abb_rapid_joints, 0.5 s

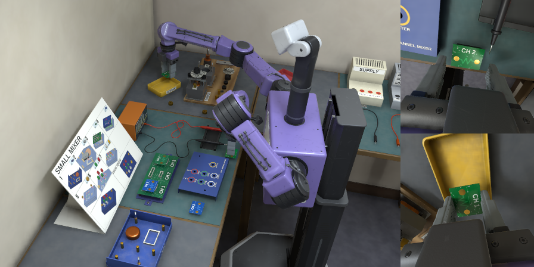R joints 101 62 84 51 -48 -118 -21, 553 -577 72, 0 0 -100, 77 -64 0, 43. L joints 139 -11 73 108 -26 -66 108, 241 -130 47, 0 0 -100, -14 -99 0, 66. Torso joints 603. Base. Camera 276 1250 1246, 5 -77 -64, -100 -9 3
T_ROB_R: MoveAbsJ [101.0,61.7,83.6,51.4,-48.2,-117.8,-20.9], vmax, fine, tool0;
T_ROB_R: g_MoveTo 42.5;
T_ROB_L: MoveAbsJ [138.9,-11.5,73.0,108.4,-26.5,-66.3,107.7], vmax, fine, tool0;
T_ROB_L: g_MoveTo 65.8;
Set_torso [603.2];
Set_base [0.0,0.0,0.0];

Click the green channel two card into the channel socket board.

T_ROB_R: MoveAbsJ [96.6,62.6,81.8,53.8,-50.9,-109.3,-24.4], vmax, fine, tool0;
T_ROB_R: g_MoveTo 31.5;
T_ROB_L: MoveAbsJ [137.6,-14.1,70.2,108.8,-29.7,-61.6,107.1], vmax, fine, tool0;
T_ROB_L: g_MoveTo 61.8;
